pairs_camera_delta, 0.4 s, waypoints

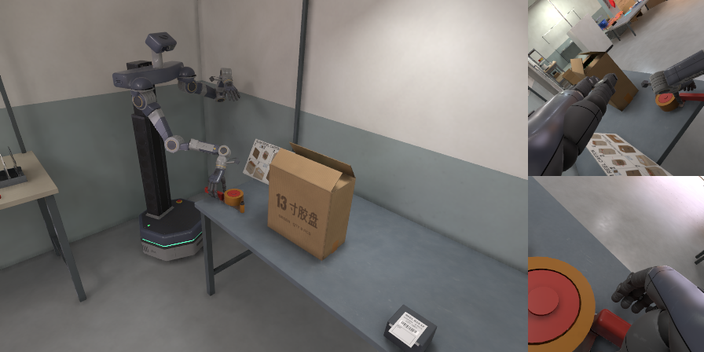R -249 97 1859, 10 91 40, -50 39 -77, 62, tips 15 9 124, 21 85 125, 4 85 125, -12 86 122, -27 87 110. L -221 -458 2087, 6 98 18, -28 -15 95, 30, tips 55 -103 75, 27 -143 96, 4 -153 102, -18 -144 98, -40 -123 86. Base. Camera 996, 2 -89 -46

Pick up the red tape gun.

R: position x=+0 y=+9 z=+5 rotation rx=+0.0 ry=+0.1 rz=+0.0 grip=-15 thumb thumb_x=+0 thumb_y=+8 thumb_z=+0 index index_x=+0 index_y=-10 index_z=+0 middle middle_x=+0 middle_y=-9 middle_z=+0 ring ring_x=+0 ring_y=-8 ring_z=+0 little little_x=+0 little_y=-2 little_z=+0 | L: grip=-1 thumb thumb_x=+1 thumb_y=+0 thumb_z=+0 index index_x=+0 index_y=+0 index_z=+0 middle middle_x=+0 middle_y=+0 middle_z=+0 ring ring_x=+0 ring_y=+0 ring_z=+0 little little_x=+0 little_y=+0 little_z=+0 | base forward=+0 left=+0 turn_left=+0.0
